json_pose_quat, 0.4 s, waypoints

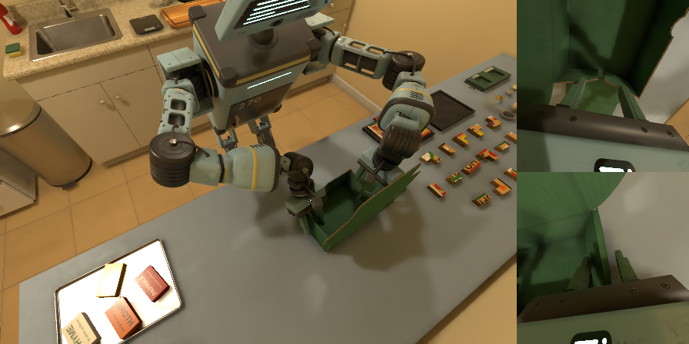R 591 -100 907, 57 3 -82, 6 -100 0, 44. L 571 118 941, -3 0 -100, -100 -6 3, 60. Base. Camera 747 -372 1584, -50 27 -82, 50 87 -2
{"right": {"position": [0.591, -0.100, 0.907], "rotation": [0.007, -0.954, -0.031, -0.299], "gripper": 0.044}, "left": {"position": [0.571, 0.118, 0.941], "rotation": [0.013, 0.728, -0.685, -0.011], "gripper": 0.060}, "base": [0.000, 0.000, 0.000]}

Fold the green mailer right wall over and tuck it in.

{"right": {"position": [0.593, -0.112, 0.897], "rotation": [0.008, -0.953, -0.030, -0.301], "gripper": 0.038}, "left": {"position": [0.571, 0.119, 0.928], "rotation": [0.016, 0.727, -0.686, -0.019]}}
